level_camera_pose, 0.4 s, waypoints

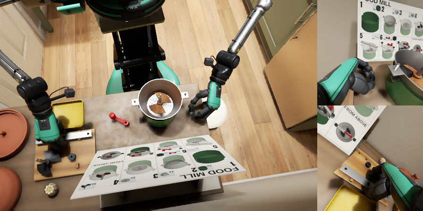R -348 770 170, 0 100 -3, 15 -3 -99, 22, tips 15 27 124, 24 65 125, 6 65 125, -10 43 56, -22 42 51. L 131 768 277, -67 72 -20, -27 1 96, 17, tips 14 -32 124, 24 -62 125, 5 -64 124, -10 -43 56, -22 -42 51. Base. Camera 800, 0 93 36, 100 0 0
R413693293500600497515497401022t500500500i500500500m500500500r500500500l500500500 L533692319433572480473501596017t500500500i500500500m500500500r500500500l500500500 B500500500

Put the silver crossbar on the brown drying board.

R414679293503600497515497401039t500490500i500511500m500512500r500500503l500500503 L533692319433572480473501596001t500484494i499504499m500512495
